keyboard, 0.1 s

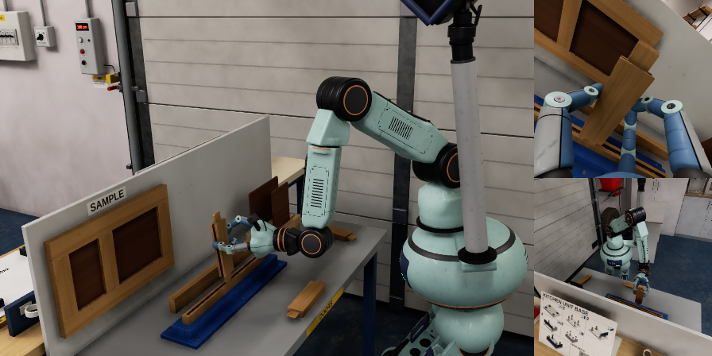R -137 646 1372, -93 11 36, 36 -3 93, 32, tips 0 -37 146, 6 17 139, -5 17 138. Base. Camera 839, -1 33 94, 100 4 0

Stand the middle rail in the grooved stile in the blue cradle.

> a1 f1 e1 j1 x15
